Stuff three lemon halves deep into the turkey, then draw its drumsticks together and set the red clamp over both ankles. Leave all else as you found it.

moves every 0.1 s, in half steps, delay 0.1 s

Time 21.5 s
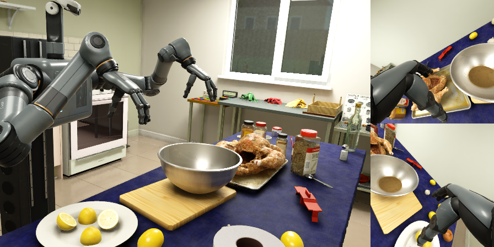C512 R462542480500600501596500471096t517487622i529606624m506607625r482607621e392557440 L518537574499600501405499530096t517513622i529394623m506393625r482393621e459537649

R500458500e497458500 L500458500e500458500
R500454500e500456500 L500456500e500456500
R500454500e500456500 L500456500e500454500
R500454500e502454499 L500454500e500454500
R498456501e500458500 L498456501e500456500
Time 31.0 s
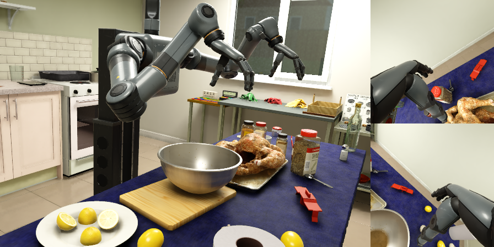C512 R539516495500600501591500458096t517487622i529606624m506607625r482605621e463530466 L608511580499600501410499543096t517513622i529394623m506393625r482393621e559510664

Rr505439462
Rr503457451
hold
Rr500497481
Rr500500492
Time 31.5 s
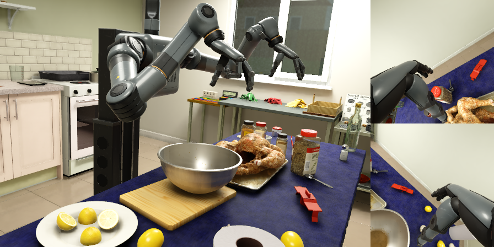C512 R539516495500600501591500458096t517487622i529606623m506607625r487540573e463530466 L608511580499600501410499543096t517513622i529394623m506393625r482393621e559510664

R499502498t500502501i500498501m500498500r500500495
R494512479500498500500t500507502i499493501m500492500e461492489
R487524457500494500500t500511502i499489501m500488500e421482480
R475538436500492500500t500511501i499488500m500488500e396490487
R467548424500490500500i500496500m500501500e396514507
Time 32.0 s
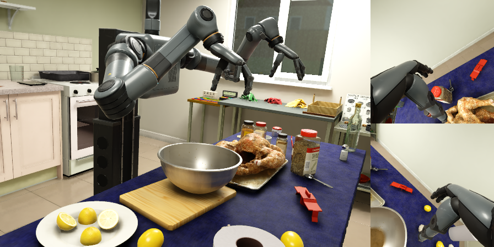C512 R537520489500600500592500461084t517496624i528596625m506597625r487540567e455528464 L608511581499600501410499543096t517513622i529394623m506393625r482393621e559510664

R460556422500488500500t500507500i500498500m500497500r500500499e404536526
R454562424500488500500t500499500i500498500m500498500r500500499
R449566431498490501500t500503500i500496500m500495500r500500501
R443568433498490501500t500501500i500499500m500499500r500500501
R441570434500490500500t500514500i500495501m500494500r500500499
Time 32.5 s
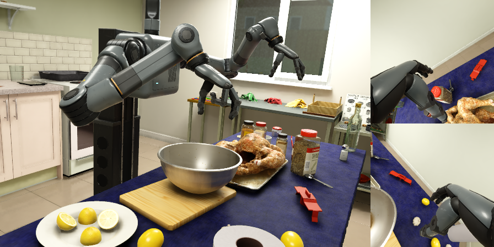C512 R524537468500600500596500471072t517503624i528590625m506593625r487540567e425538473 L608511581499600501410499543096t517513622i529394623m506393625r482393621e559510664

R438570437500490500500t500500499i500499500m500498500r500500499
R436570446498490501500t500503500i500497500m500497500
R433568456498490501500t500495500i500501500m500501500r500500501
R425568472500490500500t500497500m500500499
R419566487500490500500m500501500
